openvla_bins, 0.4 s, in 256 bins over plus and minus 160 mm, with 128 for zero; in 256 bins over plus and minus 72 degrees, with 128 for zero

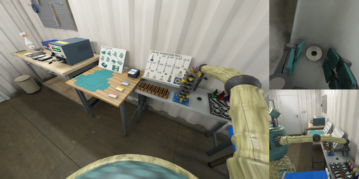R 657 -24 1004, 0 77 64, -47 57 -68, 54. Base. Camera 615, 0 -76 -64

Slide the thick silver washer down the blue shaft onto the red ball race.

128 130 130 128 128 128 31 128 128 128
